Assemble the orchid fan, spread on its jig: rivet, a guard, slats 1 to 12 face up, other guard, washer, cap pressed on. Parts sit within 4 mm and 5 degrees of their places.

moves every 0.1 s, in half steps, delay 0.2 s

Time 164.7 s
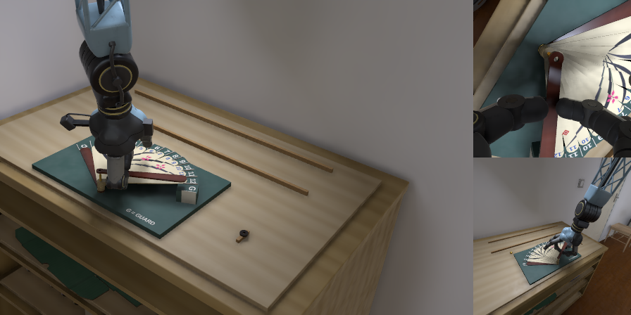C532 R459655481502596529503471596007t500484657i530595676m500514661r470595676e450480425

Rm500488492
hold
hold
hold
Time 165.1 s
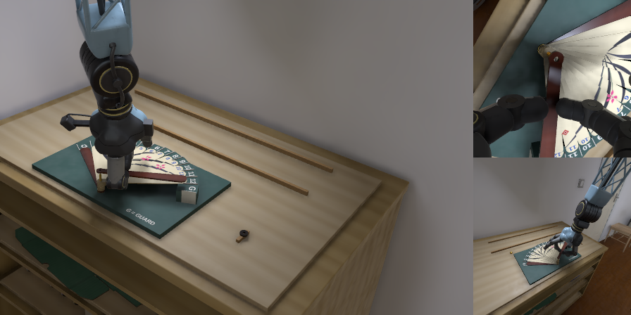C532 R459655481502596529503471596007t500484657i530595676m500514661r470595676e451480423

R501504498
R501508498
R500510500
R500512500
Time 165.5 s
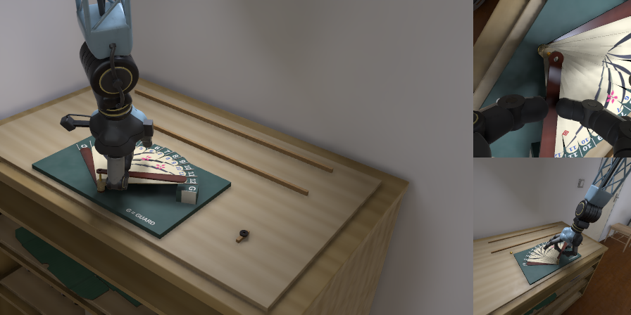C532 R459655481502596529503471596007t500484657i530595676m500514661r470595676e451480423

R498512499
R500514500
R500512500
R500510500
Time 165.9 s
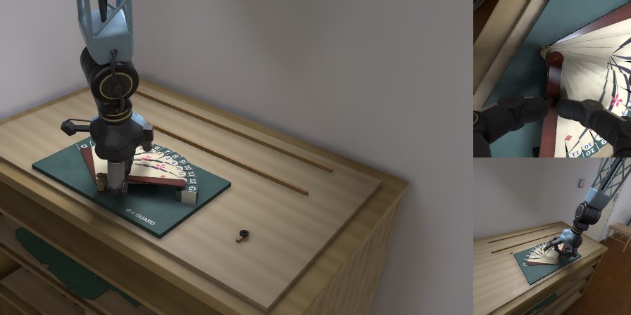C532 R459658481502596529503471596007t500484657i530595676m500514661r470595676e453483424

R500508500
hold
hold
hold
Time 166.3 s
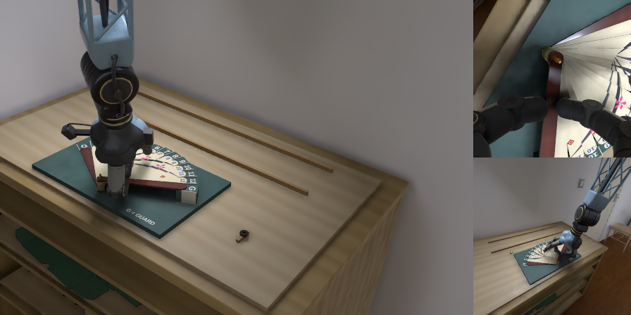C532 R459660481502596529503471596007t500484657i530595676m500514661r470595676e454484425

hold
hold
Rt500502499m500491494
Rt500501500m500498499
Rt500499500m500501500
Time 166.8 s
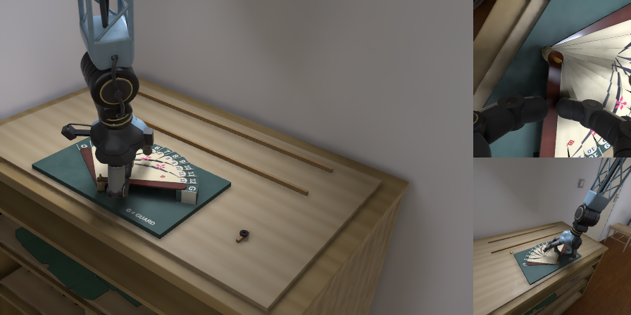C532 R459660481502596529503471596007t500484657i530595676m500514661r470595676e454484425

hold
Rt500498500m500502500
Rt500498500
Rt500496500i500506497m500505500r500506497
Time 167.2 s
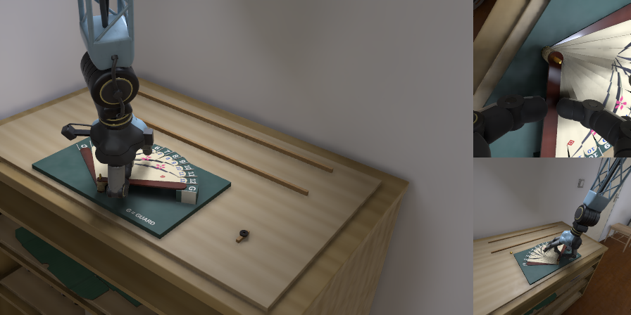C532 R459660481502596529503471596010t500482658i530595676m500515661r470595676e454484425

Rt500496500i500516491m500504499r500516492
Ri500520488r500517491
Ri500519488r500516490
Ri500515489m500501500r500514489
R500496500t500498501m500502500r500512490
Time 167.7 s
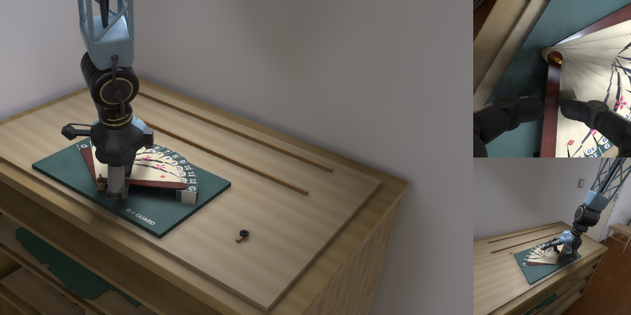C532 R459660481502596529503471596017t500479657i530611667m500519660r470610669e454484425

R501490498500498500500i500506495
R505482498498494499500r500505496
R516476494496488498500t500499500
R537474487494478499500
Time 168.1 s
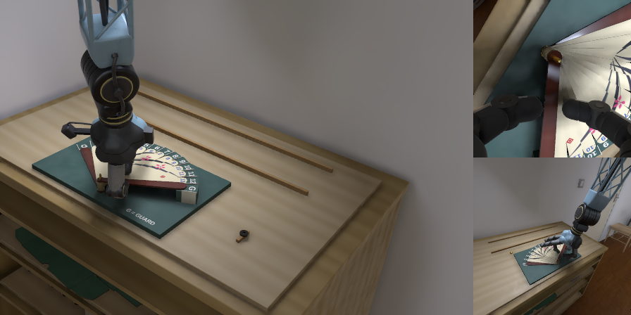C532 R459659481501596529502471596020t500477658i530623658m500521660r470623658e454484424

R558476476493470501500
R577482468491466500500t500499500
R588488464491466500500
R593494462490464498500
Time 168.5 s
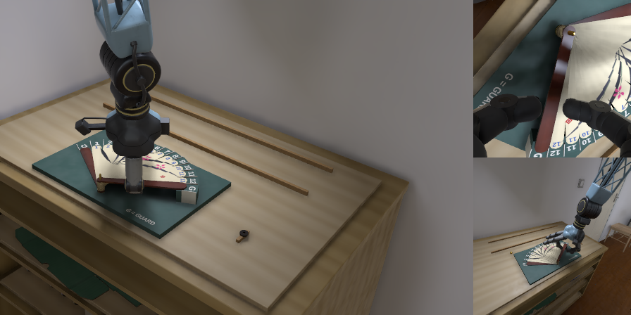C532 R468654477497597525486475596021t500477658i530624657m500521660r470625657e451480421

R597498459490464498500
R597500459490464498500
R594502460491466496500
R594504460492466494500
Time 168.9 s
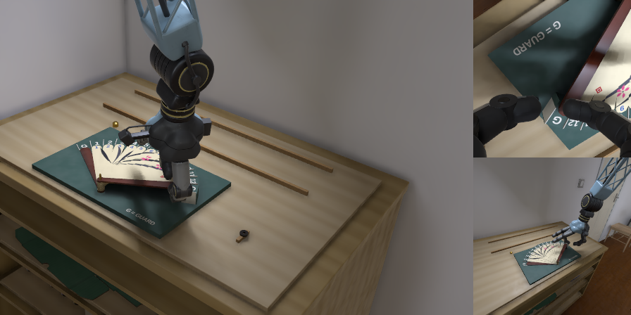C532 R486653469493598517462481591022t500476658i530624657m500521660r470625657e456483414

R593506462492466494500
R593512462492466494500
R588518464492466494500
R574524469492468494500
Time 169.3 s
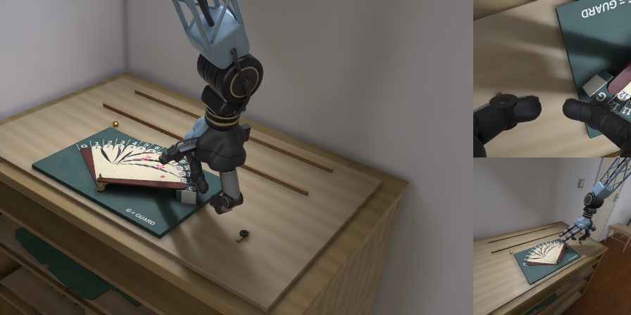C532 R505653461493599510441488580022t500476658i530624657m500521660r470625657e462489409

R560524475494472493500
R538520485496482494500
R517512492497490496500
R504506500
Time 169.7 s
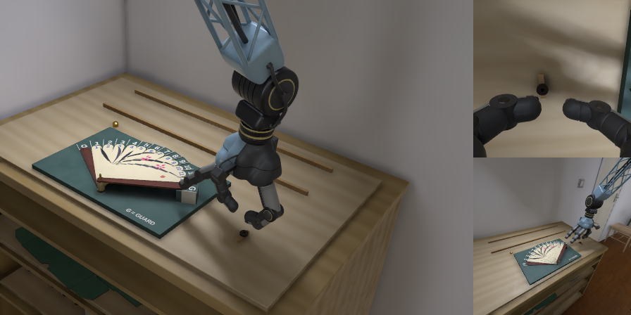C532 R520658455495600504425493565022t500476658i530624657m500521660r470625657e469497407

hold
R500500500
hold
hold
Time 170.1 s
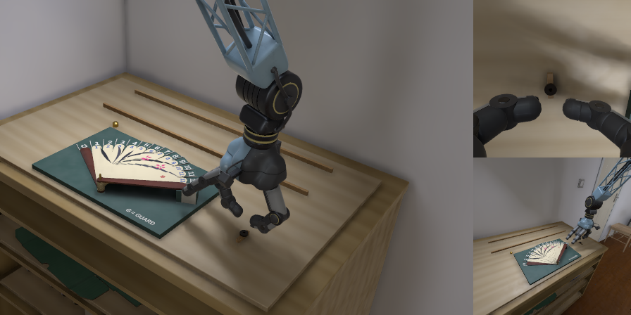C532 R521659455496600503423495563022t500476658i530624657m500521660r470625657e470499407

hold
R500516500
R500532500
R500542500
R500534500
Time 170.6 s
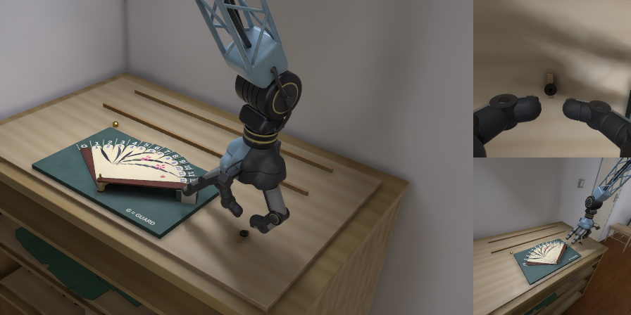C532 R521660455496600503423495563022t500476658i530624657m500521660r470625657e470500408

R498522499
R500512500t500502500m500498500
R500506500t500505500m500495500
Rm500495500
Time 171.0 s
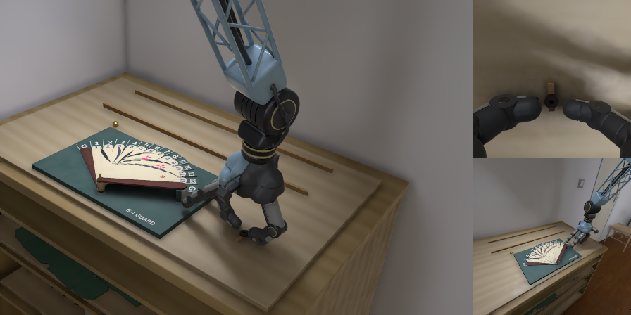C532 R521667455496600503423495564022t500476658i530624657m500521660r470625657e473504409

R500500500502500501500t500504500m500495500
R500500500503500504500t500503500m500495500
R501498498t500503500m500495500
R500498500t500499499m500499499
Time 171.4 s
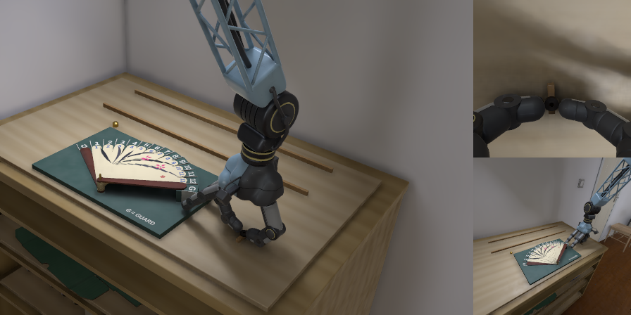C532 R521668455496600503423495563013t500481658i530624657m500517660r470625657e473505409

R499492502t500501498i500498502m500496497r500497502
R499484502t500501498i500494505m500496497r500494505
R500470500t500503499i500493506m500495498r500493506
R496460500t500504499i500492506m500494498r500494505
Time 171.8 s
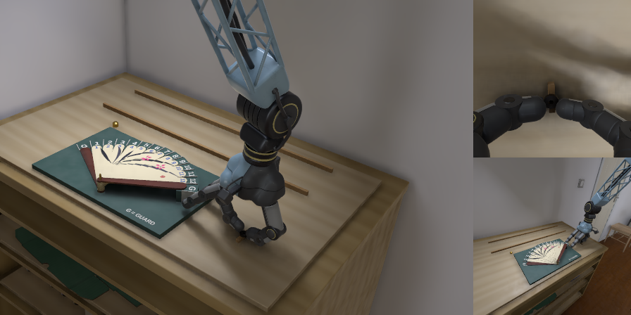C532 R521667455494600504423493563009t500481658i530624657m500514660r470624657e474505407

R484454506i500492506m500493497r500492506
R465452512t500505498i500492506m500492496r500492506
R441456523t500505498i500492505m500491495r500492505
R417464530500500500500t500506498i500492505m500490495r500492505
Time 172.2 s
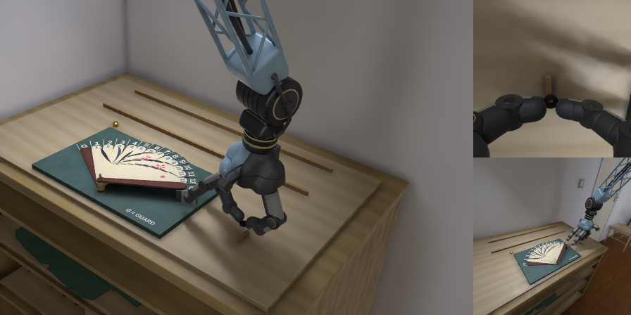C532 R520660455494600504423493563009t500482657i530615665m500514660r470616664e470500406

R402476535i500492505m500489494r500492505
R396486537i500492505r500492505
R394496538i500492504r500492505
R394498538500500500500r500493504
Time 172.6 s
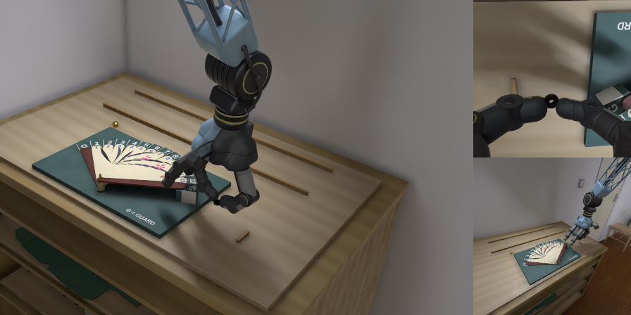C532 R505653460495600504423493563008t500483657i530605671m500514661r470606670e462489410

R392500537
R392498537i500497501
R394500538497500501500
R394500538
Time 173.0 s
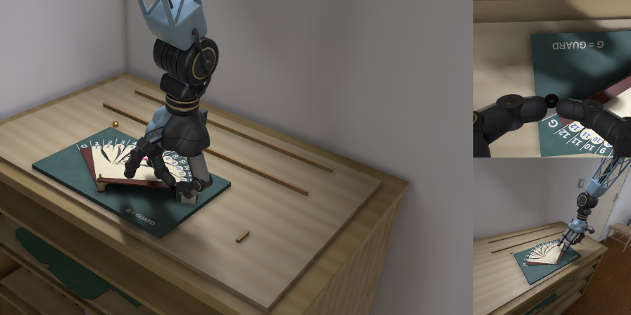C532 R484652468496600504423494564008t500483658i530597675m500514661r470598675e454482420

R393500540
R396500537500500500500
R410504531
R428508526
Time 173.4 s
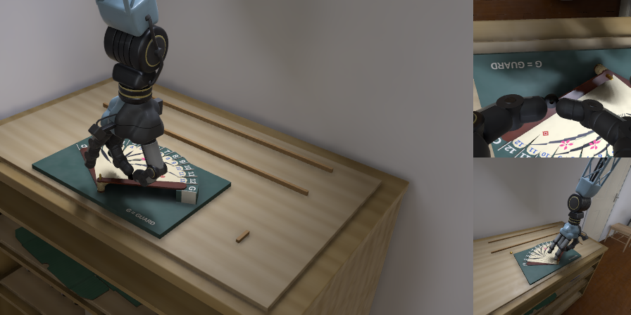C532 R462652476496600503423494564008t500483658i530595676m500514661r470597676e444478433

R455510516
R476510509
R490506502
R497502501
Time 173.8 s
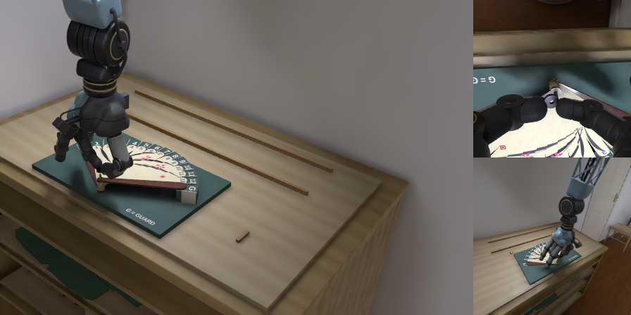C532 R447654481496600504423495564008t500483658i530595676m500514661r470597676e436476443

hold
hold
hold
R503502504
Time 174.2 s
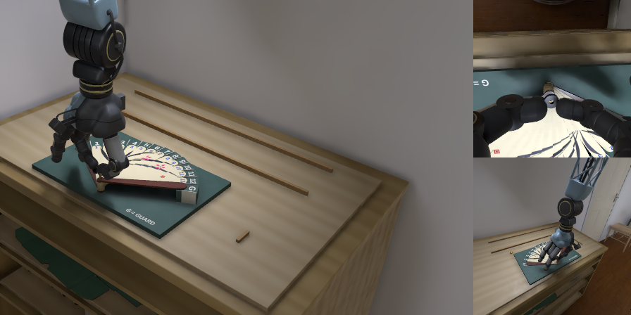C532 R446654482496600504423494564008t500483658i530595676m500514661r470597676e436476444

R506506505502500501500
R506508505
R505508504502500501500
R503508504
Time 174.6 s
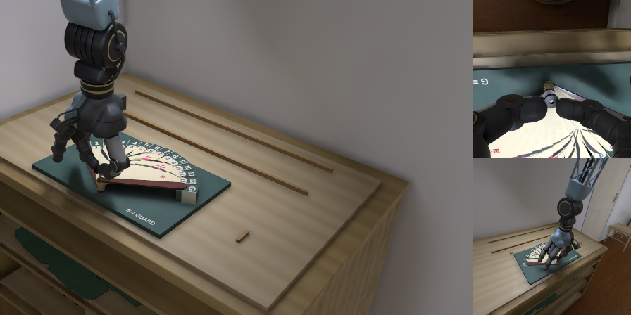C532 R446655482495600504423494564008t500483658i530595676m500514661r470597676e437477444

R501508503t500505498i500499501m500488492r500499500
R500510500
R498512499
R499512497r500499500
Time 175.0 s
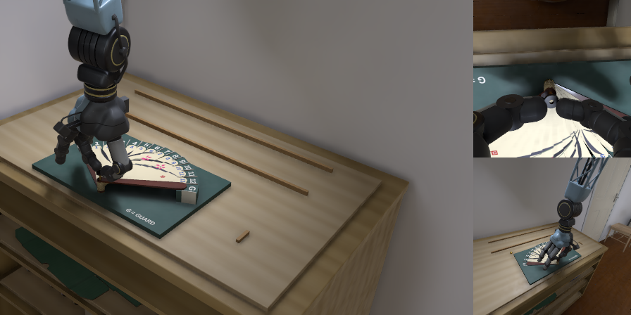C532 R447657483495600505423493564008t500483658i530595676m500514661r470597676e439479444

R501510498
hold
hold
hold
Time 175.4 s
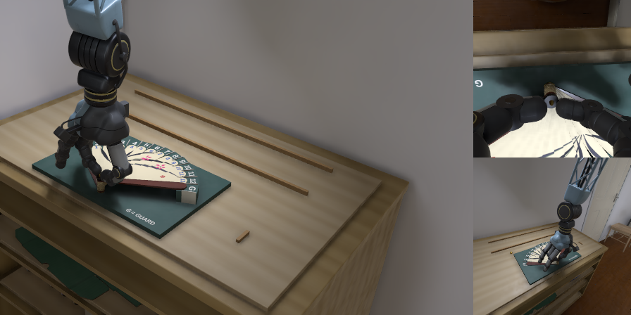C532 R447659483495600505423493564008t500482658i530594677m500514661r470595676e440480446

Rt500502499m500494496
Rt500500499m500499500
Rt500499500m500501500
Rt500499500
Rt500498500m500502500
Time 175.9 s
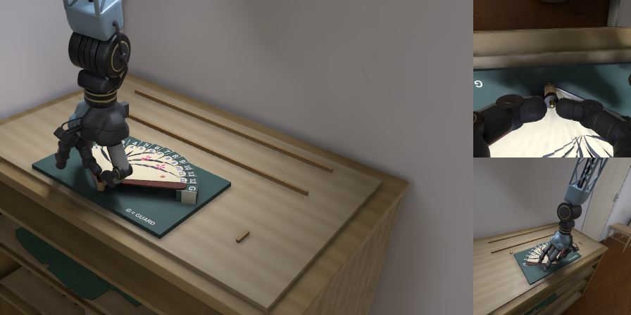C532 R447659483495600505423493564009t500482658i530594677m500514661r470595676e440480446

Rt500497500i500509496m500504500r500509496
Rt500495500i500517491m500506499r500517491
Rt500497500i500517490r500517490
Ri500515490r500516489
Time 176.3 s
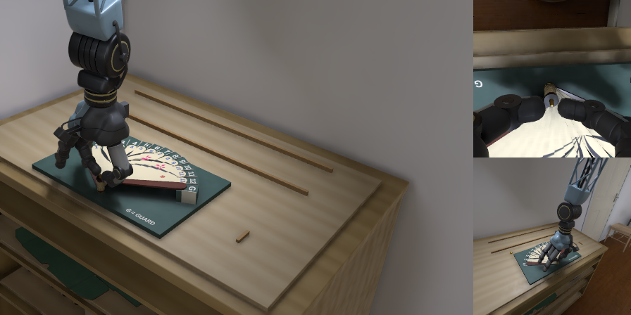C532 R447659483495600505423493564014t500480658i530599675m500517661r470599674e440480446

Ri500513490m500501500r500514489
R500498500t500498500i500511491m500501500r500511492
R500494500i500508493r500507495
R498488504
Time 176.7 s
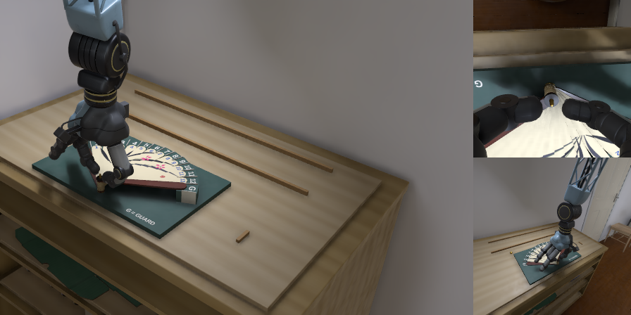C532 R447659483495600505423493564020t500478657i530618662m500521660r470619661e440480446

R498484508r500501499
R497480525500498500500
R496478551500496500500
R492480578
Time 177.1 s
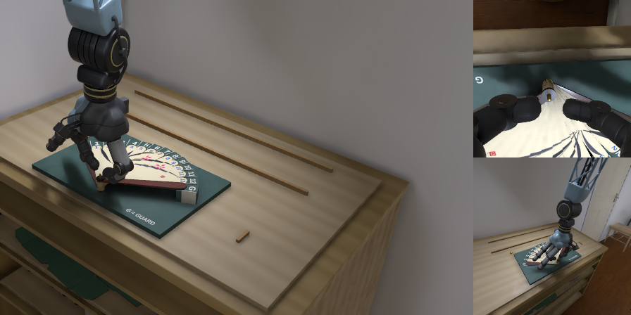C532 R447657484495600505423493564022t500476657i530624657m500521660r470624657e439479445

R490486597498496499500e475508548
R488492609
R489498617500496500500
R490500615500496500500
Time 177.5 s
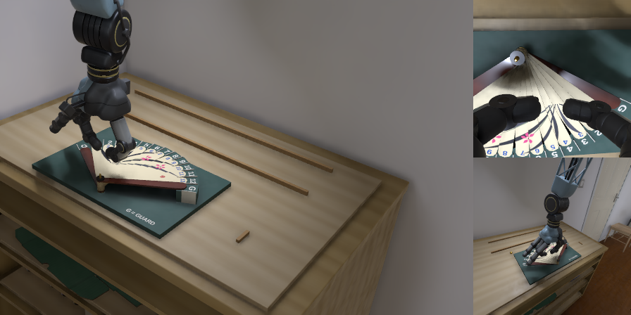C532 R445653500495600504421494562022t500476657i530624657m500521660r470625657e435479449

R490500615501496498500
R488500616501496498500
R488504616501496498500
R491508613500496500500
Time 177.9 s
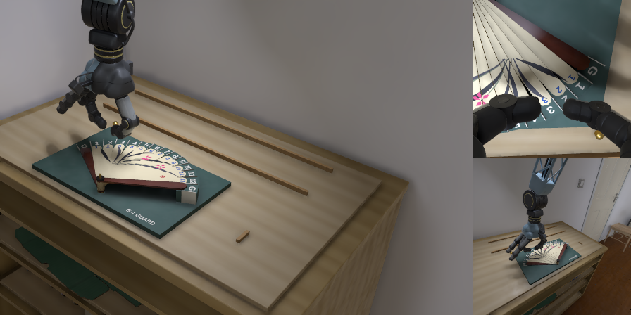C532 R443653520495600503420494560022t500476657i530624657m500521660r470625657e433484461

R489514612
R489520603501496498500
R491524589
R493522565
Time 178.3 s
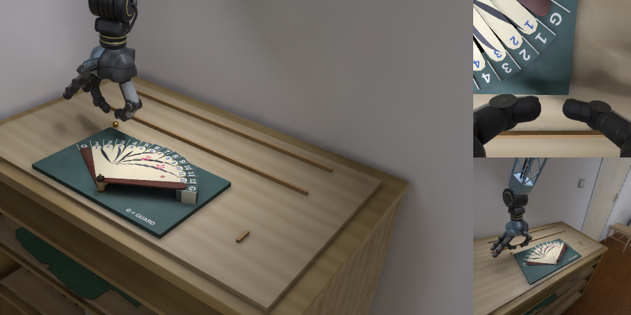C532 R440654546495600502419495558022t500476657i530624657m500521660r470625657e431493473

R497518539
R499512515502498501500
R500504504
hold
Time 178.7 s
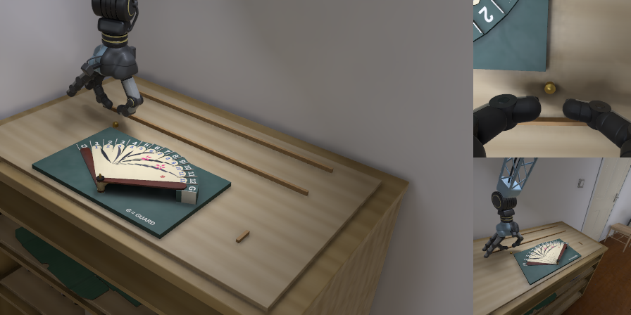C532 R439659558496600502418495557022t500476657i530624657m500521660r470625657e429502482

hold
R499518497
R500536496
R500546496
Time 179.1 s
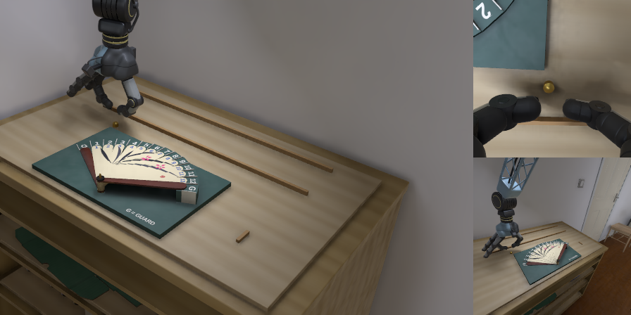C532 R439659558495600503417495556022t500476657i530624657m500521660r470625657e430503482

R501542498
R501534498
R500526500
hold
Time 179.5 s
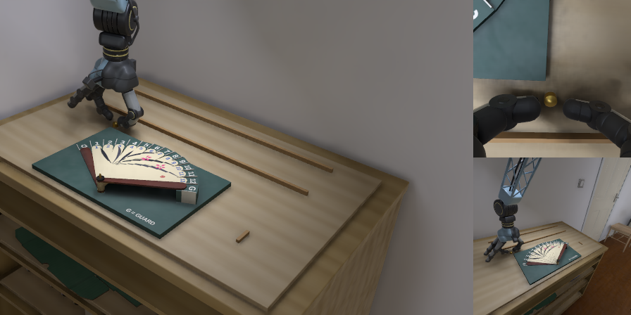C532 R439668557495600503417495556022t500476657i530624657m500521660r470625657e431508485

hold
R498496499t500501502m500498500
R498490499t500504502m500496500
R500490500m500495500
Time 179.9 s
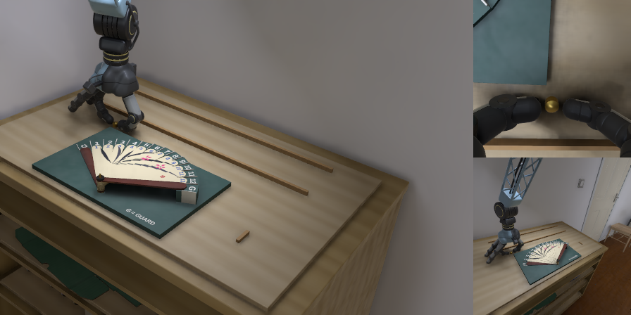C532 R439669557496600503417495556022t500476656i530624657m500521660r470625657e431509486

Rt500505500m500495500
Rt500504500m500495500
R500498500t500504500m500495500
Rt500504500m500495500
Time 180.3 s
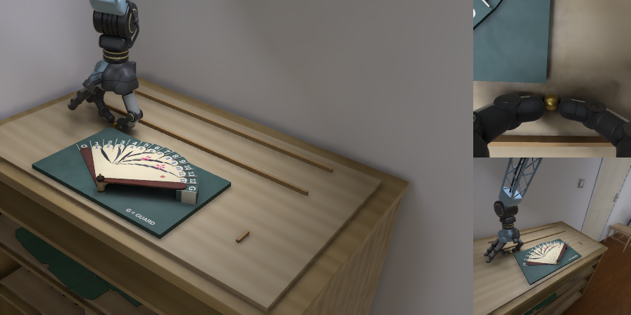C532 R439668558495600503417495556012t500481658i530624657m500516660r470625657e431508485

Rt500500499m500499499
Rt500501498i500498502m500497498r500498502
Ri500494505m500495497r500494505
Rt500503498i500493506r500493506
R500498500i500492506m500494497r500493506
